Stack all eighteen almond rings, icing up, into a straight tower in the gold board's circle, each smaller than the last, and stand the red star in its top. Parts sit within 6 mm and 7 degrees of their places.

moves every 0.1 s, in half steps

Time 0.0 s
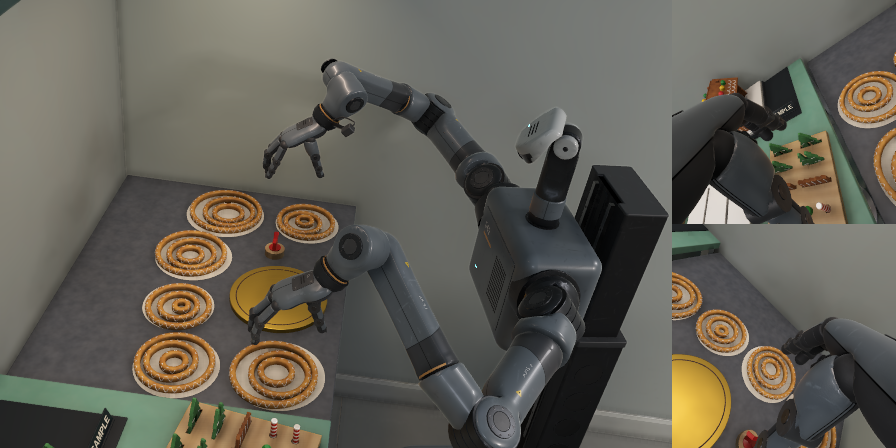C535 R498731627499600500400499490096t517487622i529606624m506607625r482607621e582716688 L501736504500600500600500509096t517513622i529394623m506393625r482393621e582736451

hold
hold
R501500496496502499500
R504502489490502497500
R505502478485504495500
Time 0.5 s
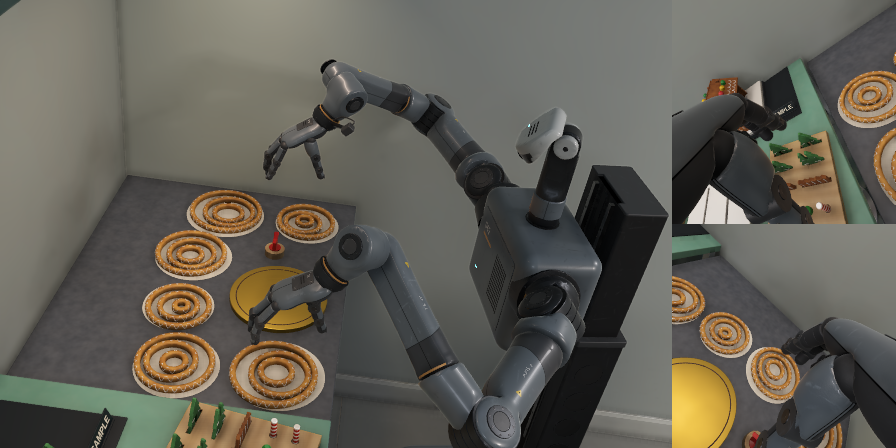C535 R498731626501600495400500491096t517487622i529606624m506607625r482607621e582717688 L501736504500600500600500509096t517513622i529394623m506393625r482393621e582736451

R507502471477508495500
R507502464471510493500
R509500457464512489500e498506499
R513496452459514485500e498506499
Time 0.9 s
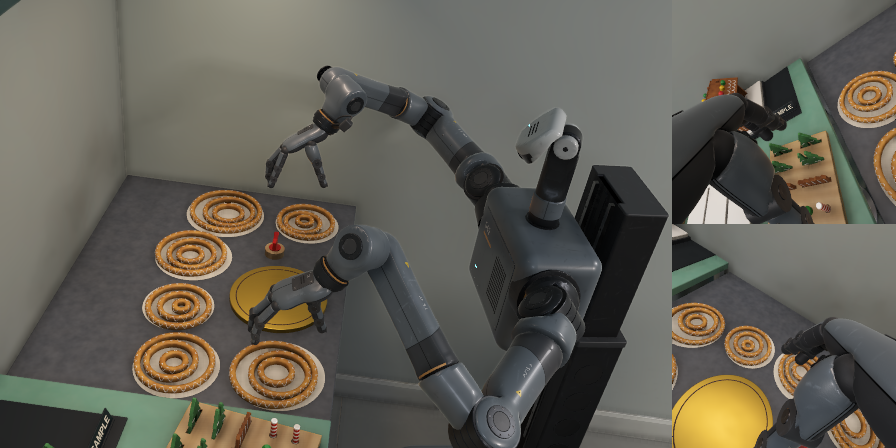C535 R500731616507596472400506499096t517487622i529606624m506607625r482607621e581718688 L501736504500600500600500509096t517513622i529394623m506393625r482393621e582737451

R514492448453518481500e501510503
R515488444447520475500e499514502
R516482442443522469500e497518501
R514474443438526464500e497520501
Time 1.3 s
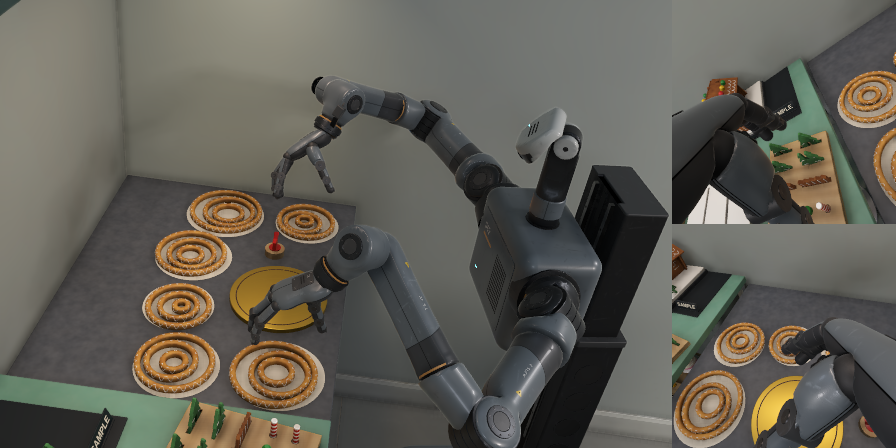C535 R504727603516574435404528507096t517487622i529606623m506607625r482607621e581721688 L501736504500600500600500509096t517513622i529394623m506393625r482393621e582737451

R513466445433530458500e501520503
R511460451431532451500e500518500
R507454458430532442500e501520503
R500446466427534433500e499524502
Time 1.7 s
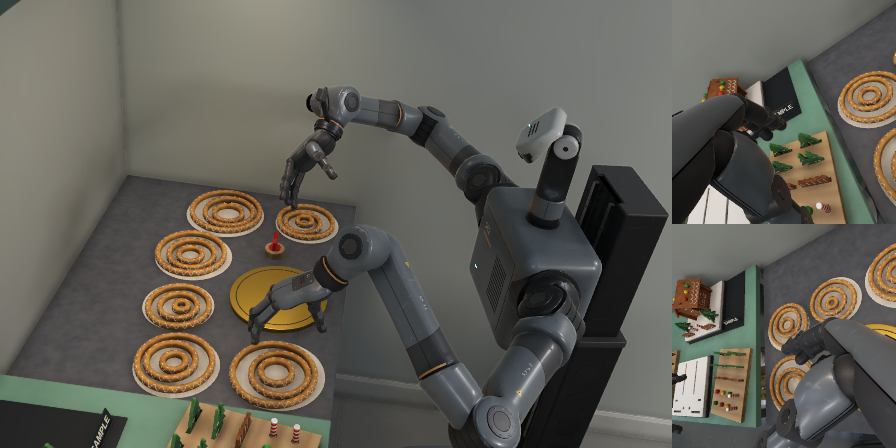C535 R506716592517525405425566504096t517487622i529606623m506607625r482607621e581725688 L501736504500600500600500509096t517513622i529394623m506393625r482393621e582736451

R492444479425534426500e501526503
R482444492423534417500e504528501
R474446504422532408500e504528501
R465452516422528402500e508526502
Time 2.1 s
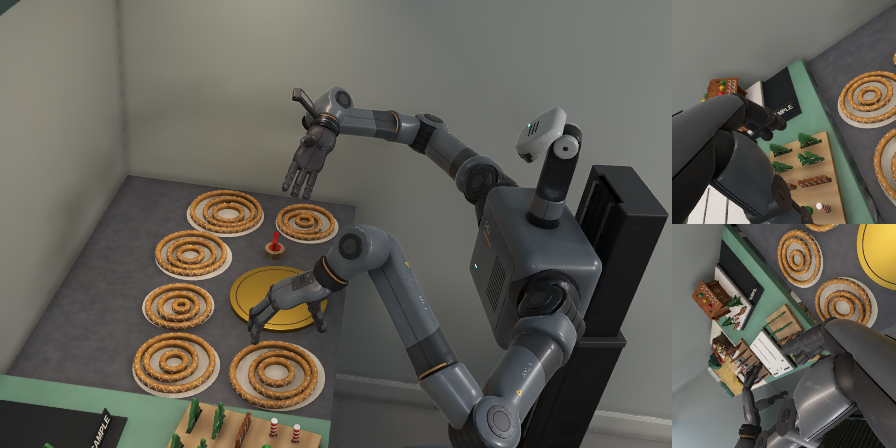C535 R501702591488466407476592469096t517487622i529606623m506607625r482607621e581730688 L501736504500600500600500509096t517513622i529394623m506393625r482393621e582736451

R461462523420524395500e504532499
R465470518418514388500e503534499
R473480506416502379500
R477492493415490371500
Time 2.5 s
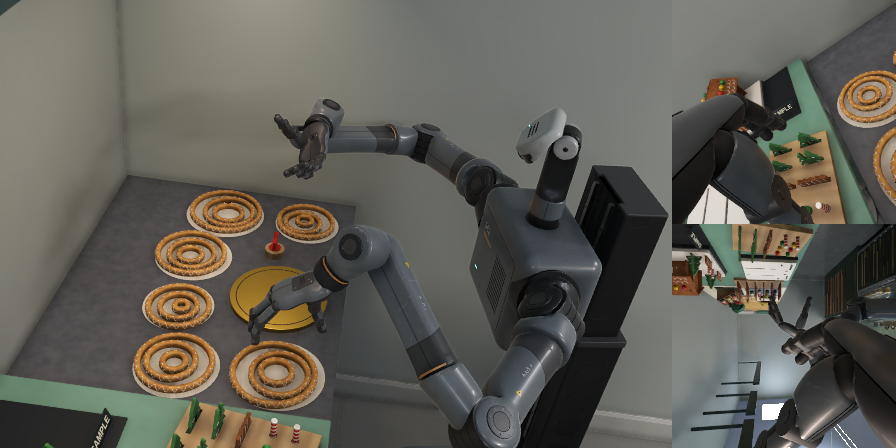C535 R492695595441449438540548422096t517487622i529606623m506607625r482607621e581737688 L501736504500600500600500509096t517513622i529394623m506393625r482393621e582737451

R474500488415484371500e491538489
R460502500420492381500e491530489
R440502519430506394500e492522491
R430510530442518404500e494516494
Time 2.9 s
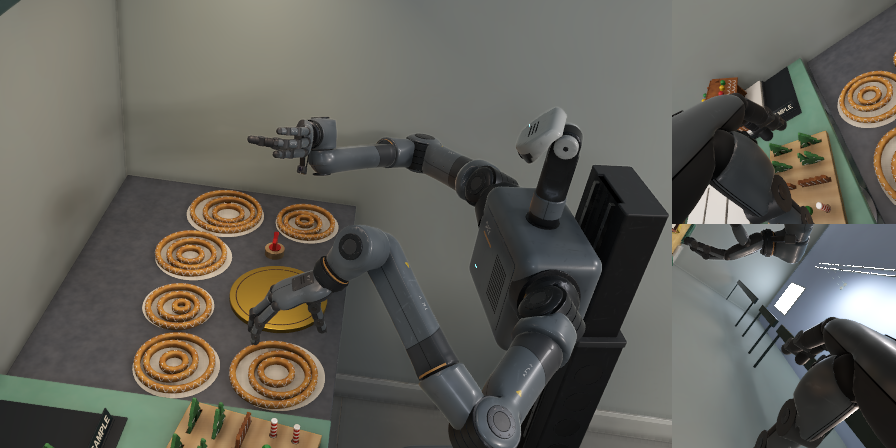C535 R480697598411485457546459421096t517487622i529606623m506607625r482607621e579743686 L501736504500600500600500509096t517513622i529394623m506393625r482393621e582736451

R433532527450520407500e494514494
R447554517458516407500e494514494
R467574504466512408500e492514491
R482582503477512413500e495514494
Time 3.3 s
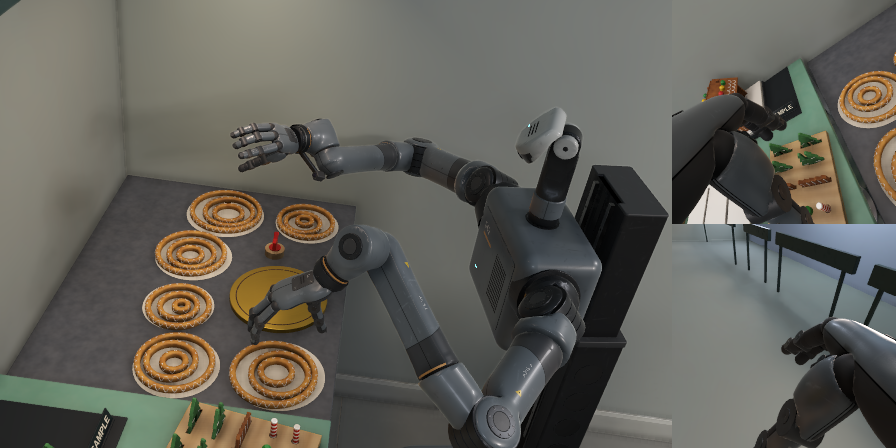C535 R470712601414536464494423437096t517487622i529606623m506607625r482607621e578746684 L501736504500600500600500509096t517513622i529394623m506393625r482393621e582736451

R496586505489512423500e495510494
R507582511498514432500e499506497
R516578516505514439500e502502501
R526574517509512444500e502502501
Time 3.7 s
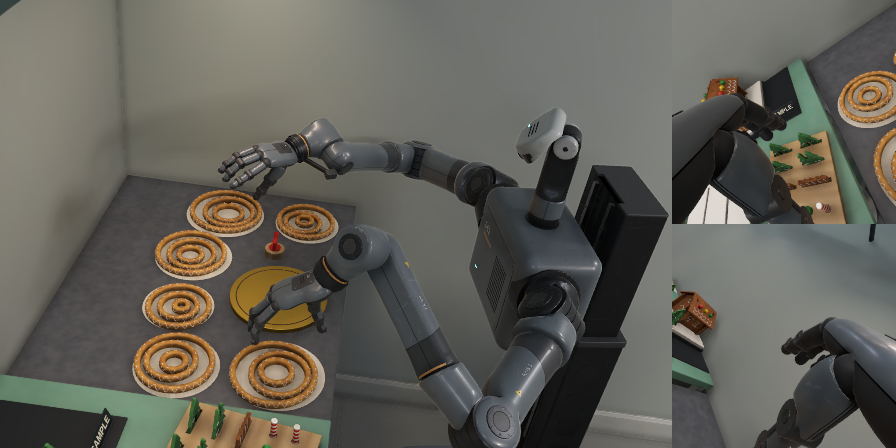C535 R473731604439573470452435441096t517487622i529606623m506607625r482607621e578747684 L501736504500600500600500509096t517513622i529394623m506393625r482393621e582737451

R535572515510510447500e502502501
R541566515510508449500e502502501
R545562518511510451500e502502501
R542558526512514456500e504504501
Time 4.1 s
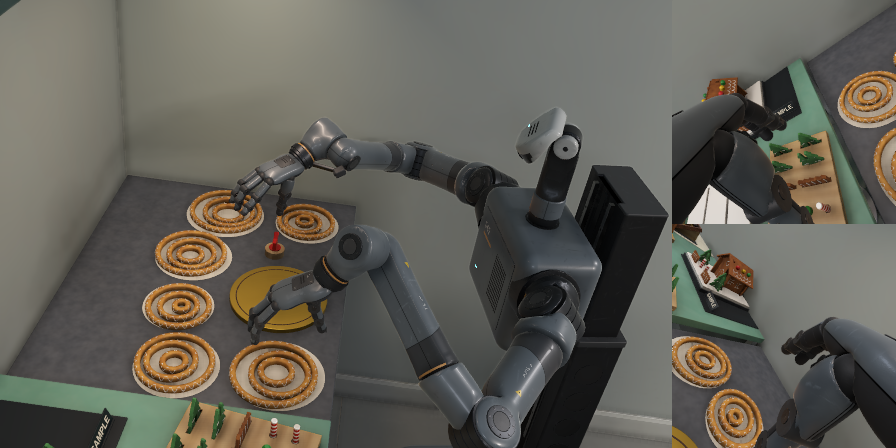C535 R483746608468593480428463441096t517487622i529606623m506607625r482607621e578748684 L501736504500600500600500509096t517513622i529394623m506393625r482393621e582736451

R534554538512520462500e508506502
R527552548513524466500e510506503
R522548551513528471500e510508503
R520540550514528477500e510508503
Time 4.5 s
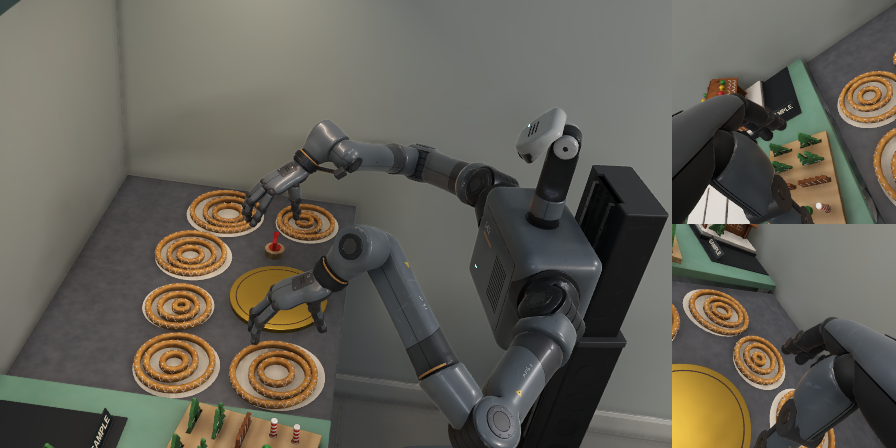C535 R489757618489599492412486454096t517487622i529606623m506607625r482607621e580750684 L501736504500600500600500509096t517513622i529394623m506393625r482393621e582737451

R518532543510526480500e510506503
R516526536509522484500e508504502
R512518527507518490500e506502502
R509514519504512493500e504502501
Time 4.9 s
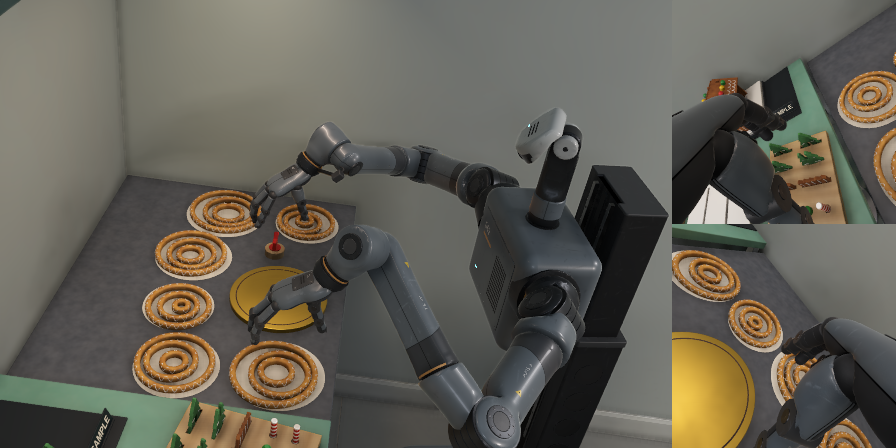C535 R492763626498600499405498468096t517487622i529606623m506607625r482607621e582751685 L501736504500600500600500509096t517513622i529394623m506393625r482393621e582737451

R505508512504506495500e502502501
R503502505
hold
R501498498500500500500
hold
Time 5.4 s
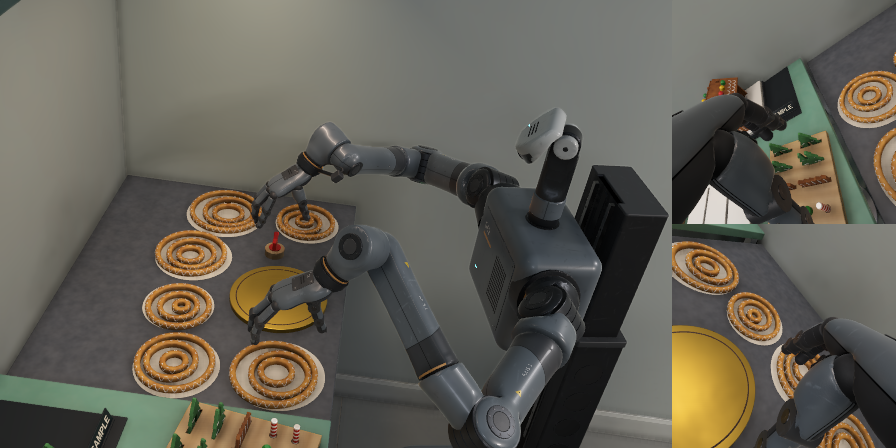C535 R493763627500600500405500470096t517487622i529606623m506607625r482607621e582751685 L501736504500600500600500509096t517513622i529394623m506393625r482393621e582737451

R500500500
B506500497
B518500490
B533499480
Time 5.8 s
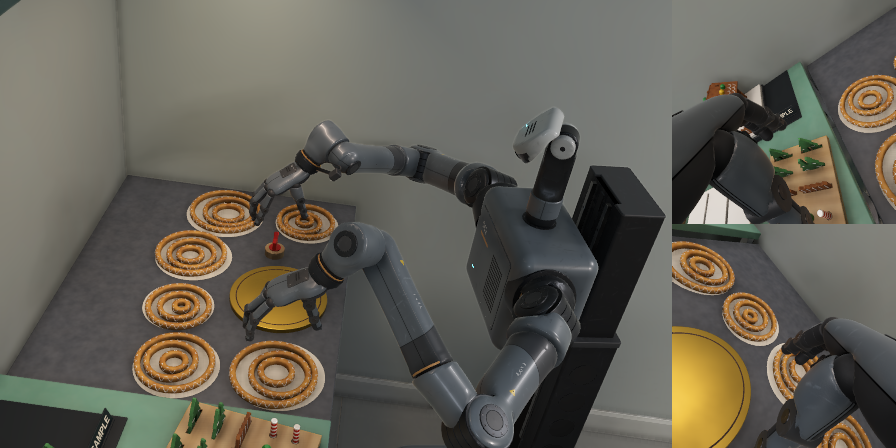C535 R490762629499600500404499471096t517487622i529606623m506607625r482607621e580751685 L497735505499600500600501507096t517513622i529394623m506393625r482393621e578737452

B546499472
R491508503 L489506503 B555498469
B559498468
B558498468
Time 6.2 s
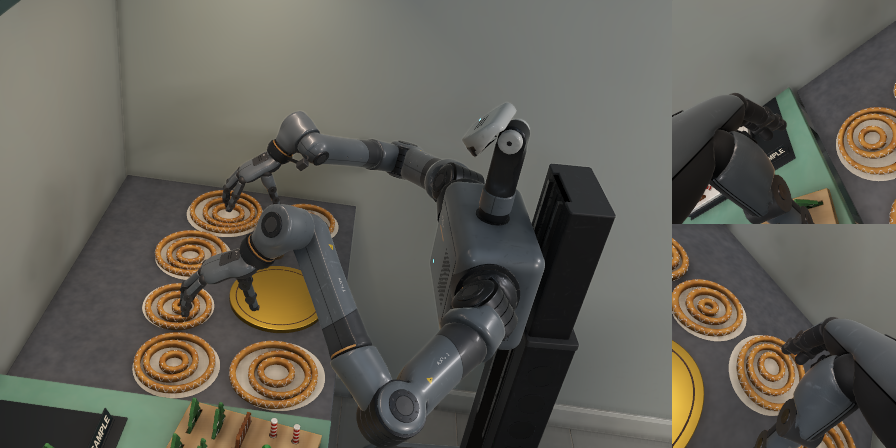C535 R472763642500600500402500481096t517487622i529606623m506607625r482607621e569751689 L466736518500600500600500497096t517513622i529394623m506393625r482393621e545737456

B553499472
B543499477
B531499482
R505496497 B516500490
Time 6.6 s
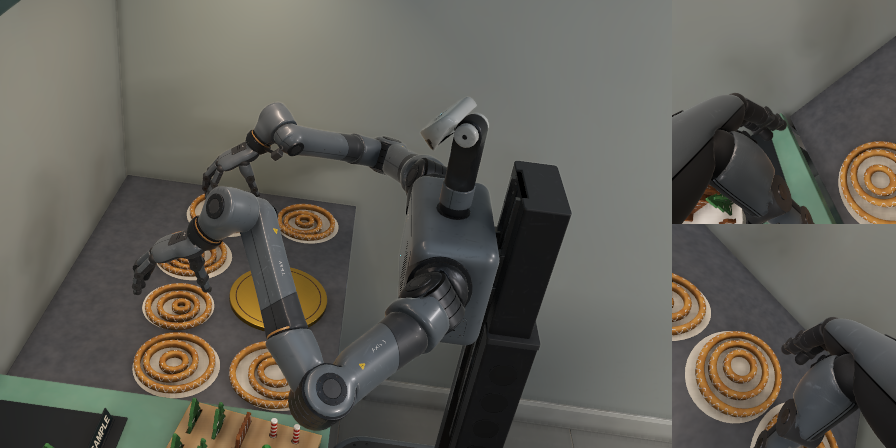C535 R459764652501600500401501487096t517487622i529606623m506607625r482607621e559751692 L445736529500600500600500491096t517513622i529394623m506393625r482393621e518737463

R507494498
L509494497
hold
hold
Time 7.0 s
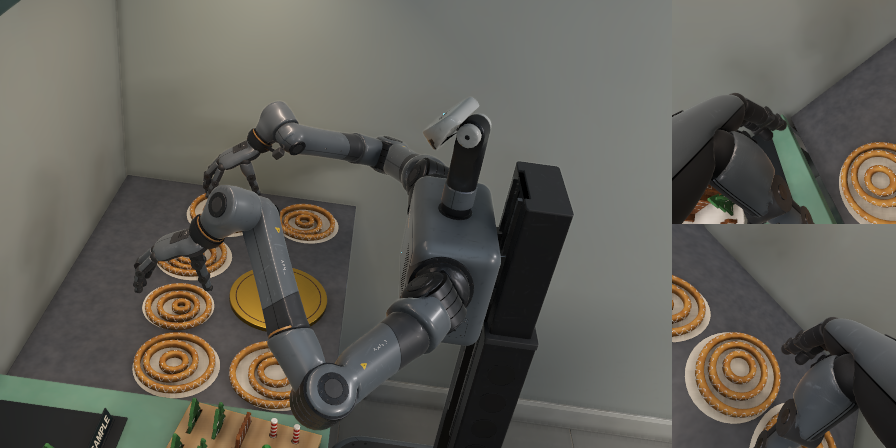C535 R460763651500600500401500487096t517487622i529606623m506607625r482607621e558751693 L447735528499600500600501491096t517513622i529394623m506393625r482393621e517736463

hold
hold
hold
hold
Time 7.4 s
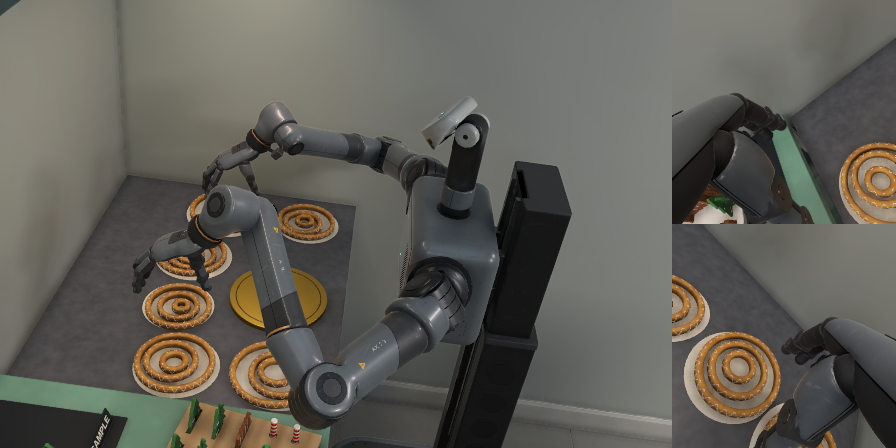C535 R460763651500600500401500487096t517487622i529606623m506607625r482607621e558751693 L447735528500600500600500491096t517513622i529394623m506393625r482393621e517737463

hold
hold
hold
Lr501511502
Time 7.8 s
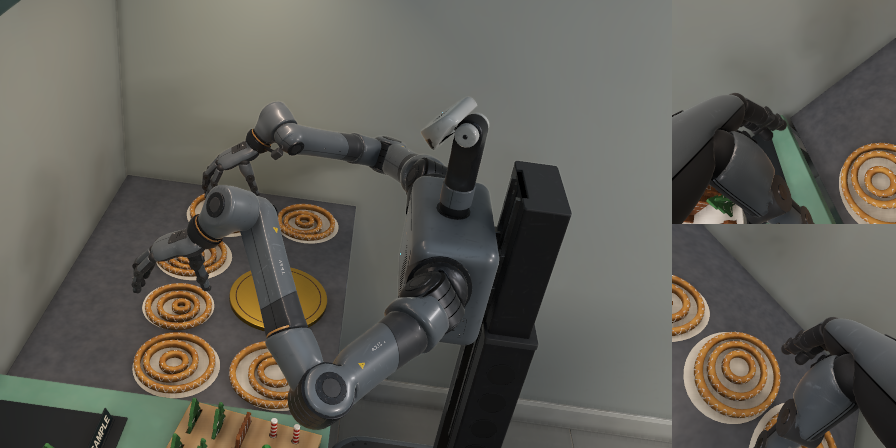C535 R460763651500600500401500487096t517487622i529606623m506607625r482607621e558751693 L446736529500600500600500491096t517513622i529394623m506393625r482393621e517737463

Lr504542495
Lr505563468
Lr503550450
Lr501522457
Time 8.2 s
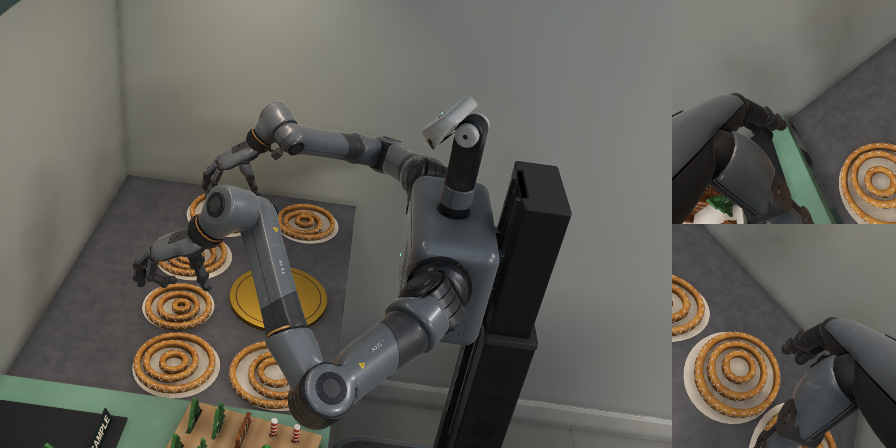C535 R460763651500600500401500487096t517487622i529606623m506607625r482607621e558751693 L446736529500600500600500491096t517513622i529394623m506393625r487460582e517737463

hold
Lr500501493
Lr500500495
hold
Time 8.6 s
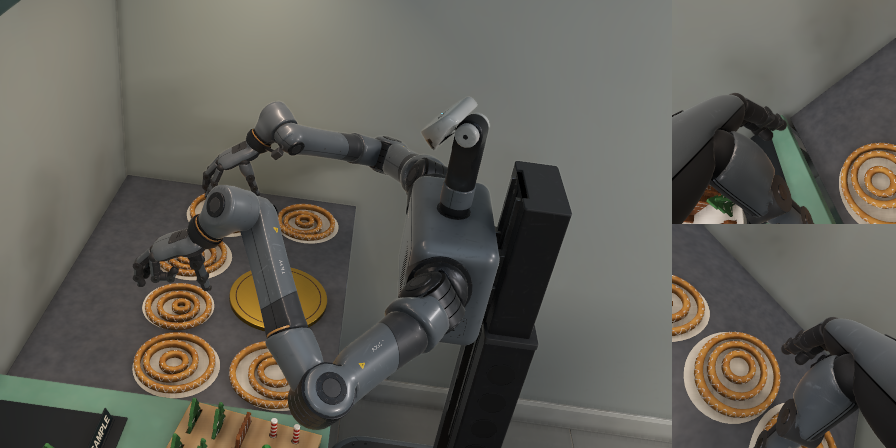C535 R460763651500600500401500487096t517487622i529606623m506607625r482607621e558751693 L446736529500600500600500491096t517513622i529394623m506393625r487460568e517737463

Rr501490501 Lr500499498
Rr504458495
Rr505437468
Rr503450449
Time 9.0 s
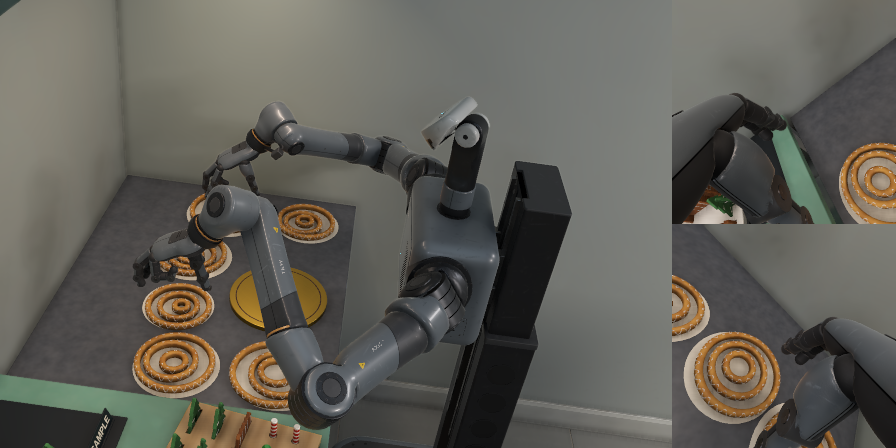C535 R460763651500600500401500487096t517487622i529606623m506607625r487550602e558751693 L446736528500600500600500491096t517513622i529394623m506393625r487460567e517737463

Rr501478455
hold
Rr500500492
hold
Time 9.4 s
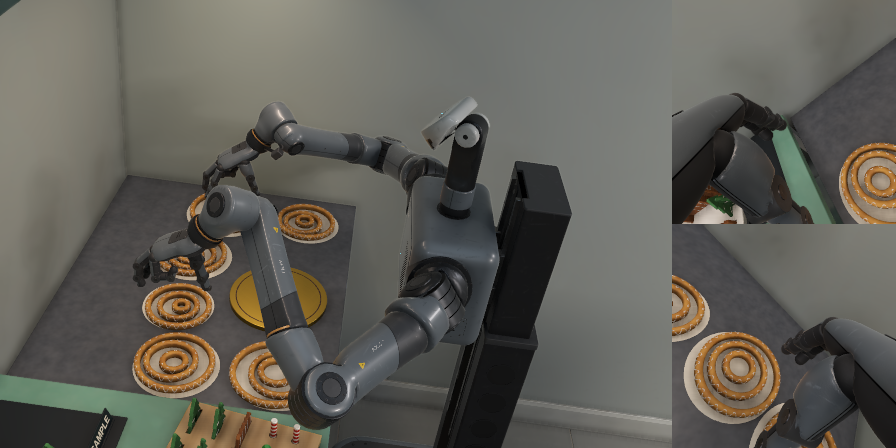C535 R460763651500600500401500487096t517487622i529606623m506607625r487540567e558751693 L446736528500600500600500491096t517513622i529394623m506393625r487460567e517737463

hold
R500502500e503496499 L500502500e503496499
Re506490500 Le506492495
Re509486499 Le508488494
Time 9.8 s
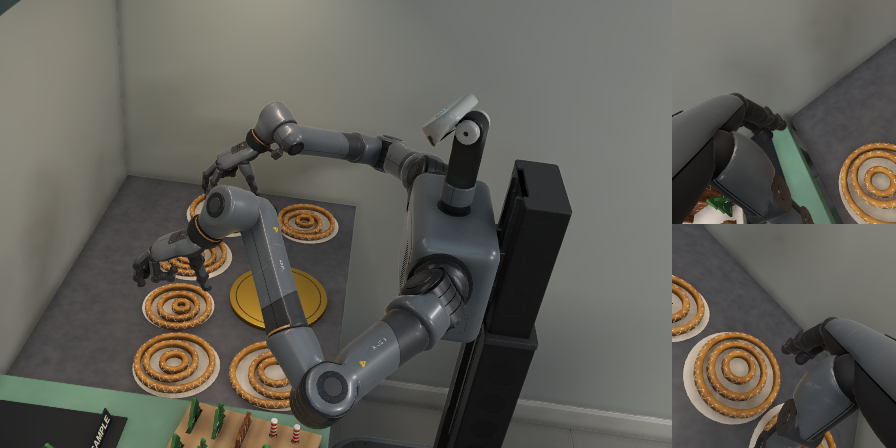C535 R460763651500600500401500487096t517487622i529606623m506607625r487540567e559750693 L446736529500600500600500491096t517513622i529394623m506393625r487460567e517736463

Re509484499 Le510484495
Re511478499 Le511480493
Re511476497 Le513480493
Re513476498 Le513478493
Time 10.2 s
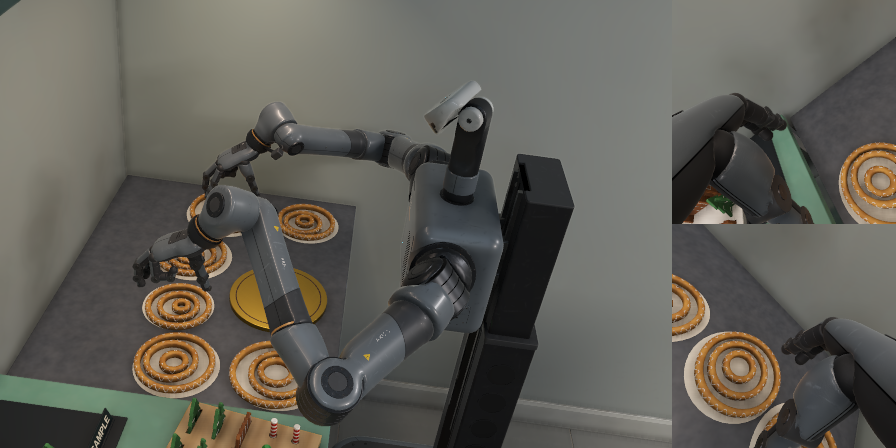C535 R460763651500600500401500487096t517487622i529606623m506607625r487540567e561746692 L446736529500600500600500491096t517513622i529394623m506393625r487460567e519732461

Re511474497 Le513476493
Re511476497 Le513476493
Re510476495 Le513476493
R502500501e510476495 L502500501e512476495
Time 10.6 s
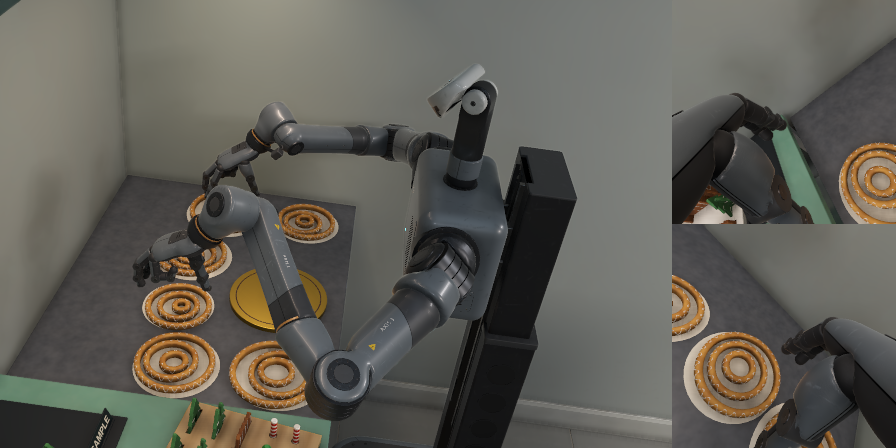C535 R460763651500600500401500487096t517487622i529606623m506607625r487540567e563740691 L446736529500600501600500491096t517513622i529394623m506393625r487460567e522726460

Re509478497 Le509480497
R500498500e505484497 Le508484496
Re503488499 Le505488497
L501498498
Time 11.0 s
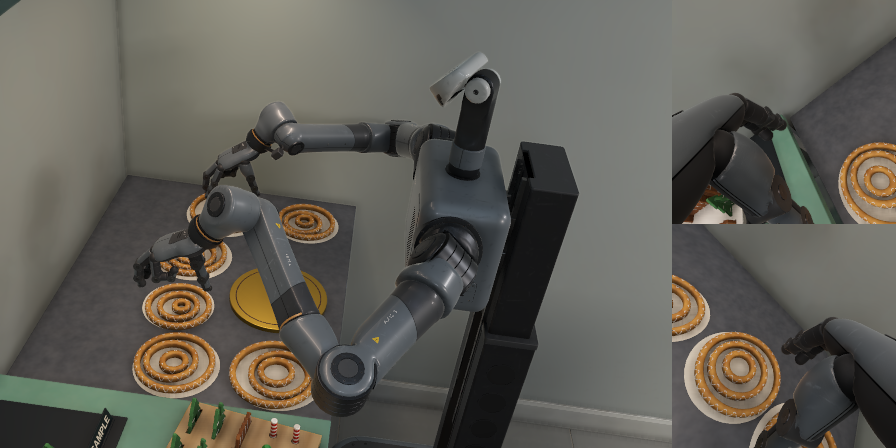C535 R460763651500600500401500487096t517487622i529606623m506607625r487540567e564737691 L447736529500600501600500491096t517513622i529394623m506393625r487460567e524723459

hold
L500498500
hold
hold
R493504508t500501500i500499500m500499500 L505508506500502500500t500499500i500501500m500501500
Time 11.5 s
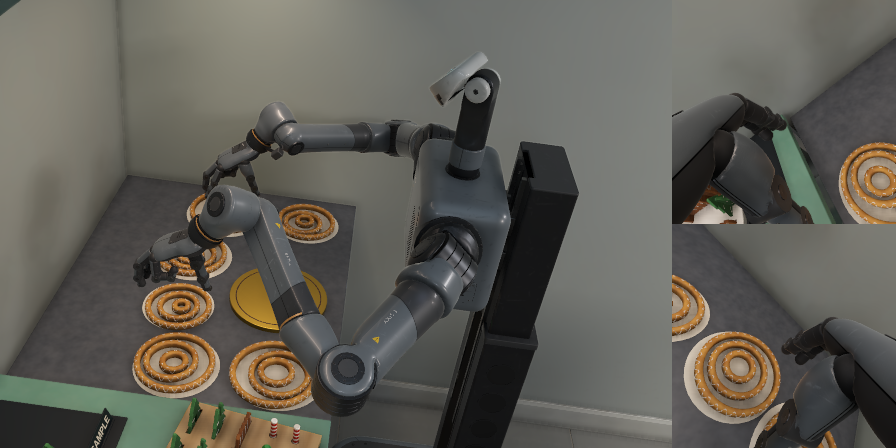C535 R460763651500600500401500487096t517487622i529606624m506607625r487540567e565736691 L447736529500600501600500491096t517513622i529394624m506393625r487460567e524723459

R486512519t500506502i499494501m500493500 L513522512498504499500t500494502i499506501m500507500
R473524533501500498500t500512502i499489501m500488500 L523540522498506499500t500488502i499511501m500512500
R462534549t500514501i499486501m500488500 L531556529501510498500t500486501i499514501m500512500
R452542560501502498500t500511500i499488500m500488500 L539570537501516498500t500489500i499512500m500512500
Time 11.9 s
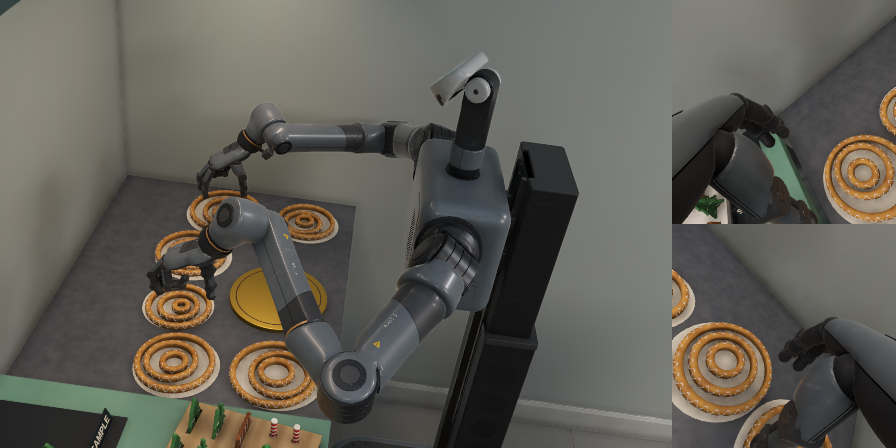C535 R453769660501600500401501487076t517501624i528592625m506594625r487540567e562737690 L452746534501600500599499485076t517499624i528408625m506406625r487460567e526726459

R445550569499502496500t500509499i499489500m500488500 L545582543499522496500t500491499i499511500m500512500
R441552574501502496500t500511500i499489500m500488500 L550588547499524496500t500489500i499511500m500512500
R441554576501502496500t500513500i499488500m500488500 L550590547499526496500t500487500i499512500m500512500
R441554576501504496500t500512500i499488500m500488500 L549588545499528496500t500488500i499512500m500512500
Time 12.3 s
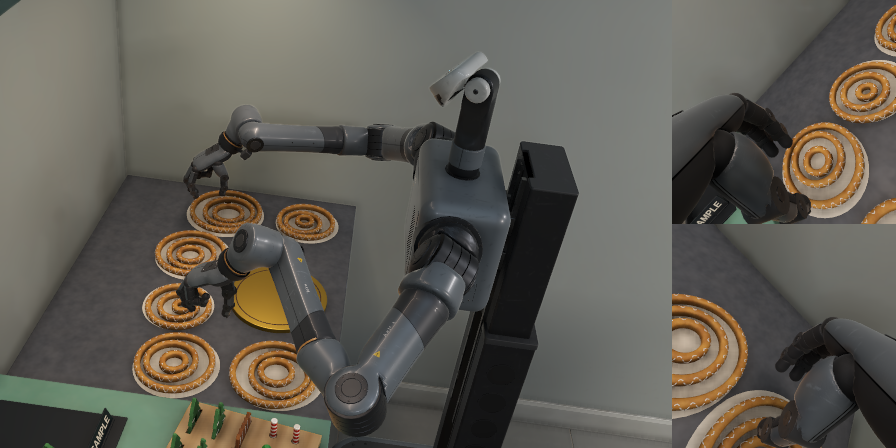C535 R441781676505600500401505489048t517514624i526577625m506579625r487540567e553738686 L463764544503600499594496467048t517486624i526423625m506421625r487460567e530734459

R441554574501504496500t500510500i499488500m500488500 L549588545499528496500t500490500i499512500m500512500
R446552565t500509500i499494500m500495500 L549588545499526496500t500491500i499506500m500505500
R453552556503502499500t500507500i500496500m500495500 L549590545499524496500t500493500i500504500m500505500
R469548538t500504499i500495499m500496499 L542584540499520497500t500496499i500505499m500504499r500500499
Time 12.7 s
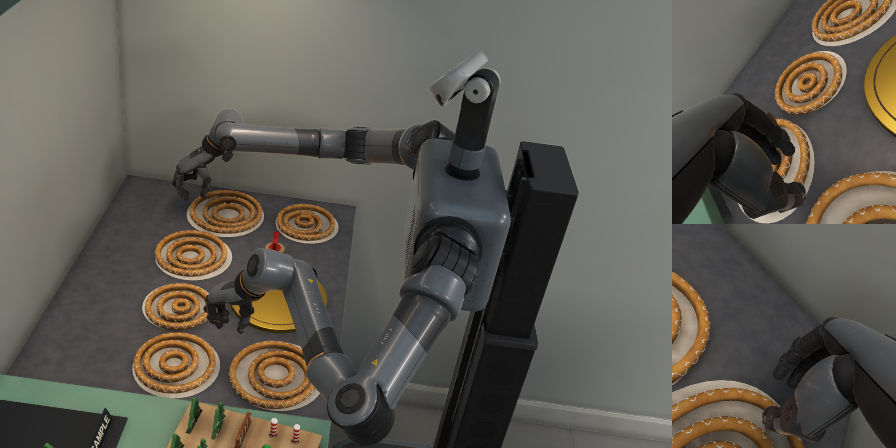C535 R430792689508600500401508491028t517524624i525568625m506570625r487540567e540738679 L473784553506600496586493450028t517476624i525432625m506431625r487460567e534742461

R485540522t499500500i500499500m500498500 L536578532499516497500t499500500i500501500m500502500r500500501
R495522509t500503499i500498499m500498499 L525562520501512498500t500497499i500502499m500501499r500501500e509518511
R499506502t501510498i500496499m500496499r500500498 L515546511501508498500t501490498i500504499m500504499r500500498
Rt500501500i500501500m500499500r500501500 L505524504t500499500i500499500m500501500r500500499
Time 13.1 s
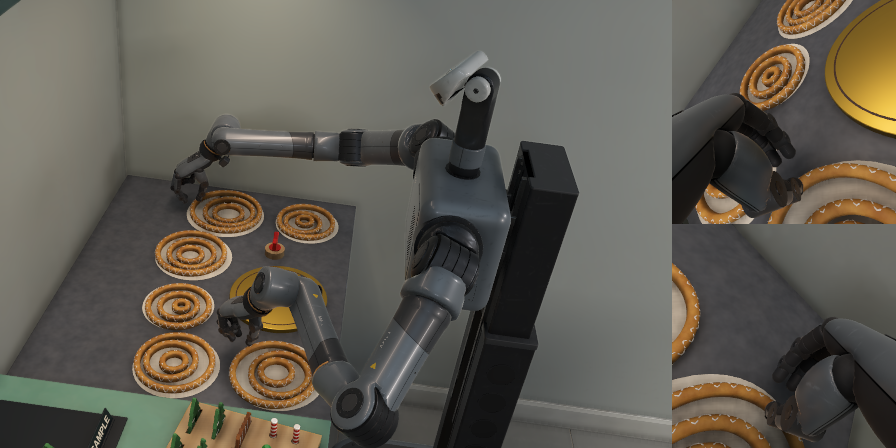C535 R429796690508600501401508491018t517530622i525564624m506566624r487540566e536739676 L478796557507600496582492443018t517470622i525436624m506434624r487460566e536746464

Rt500503500i500499500m500498500r500500499 L502508501t500497500i500501500m500502500r500499499
R500500500t499496501i500503501m500502501r500500501 Lt499504501i500497501m500498501r500500501
L500500500
R500502500 Lr500500501
R497512501
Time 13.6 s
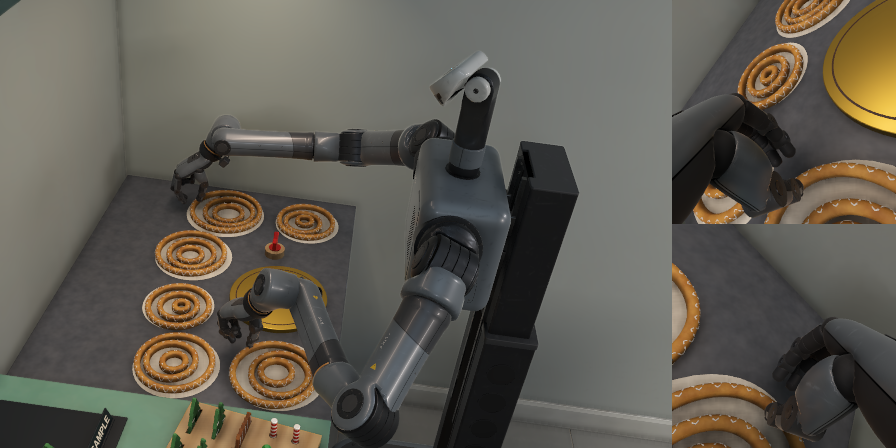C535 R429797690508600501401508491024t517527623i525567625m506567625r487540566e536739676 L478796557507600496582492443024t517473623i525433625m506433625r487460566e536747464

R496522501
R496524499
R498520499
R500516500500500500500
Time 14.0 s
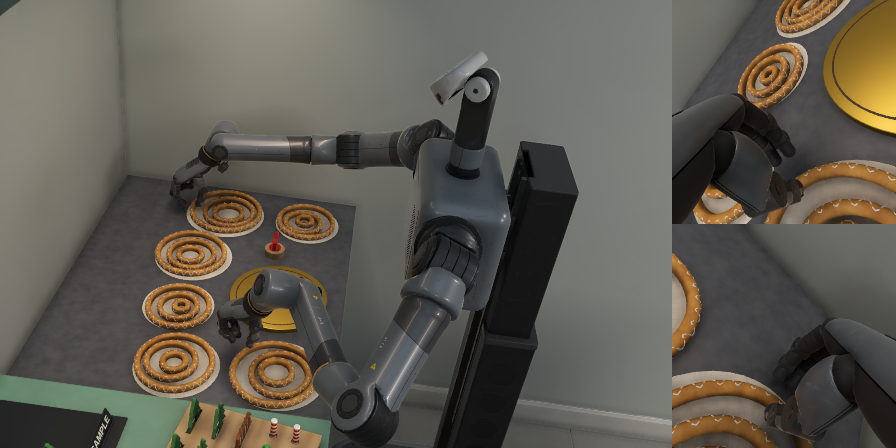C535 R428801691508600501401508491024t517527623i525567625m506567625r487540567e534740674 L477796557507600496582492443024t517473623i525433625m506433625r487460566e536747464

R501516498
R500516500
R500516500
hold
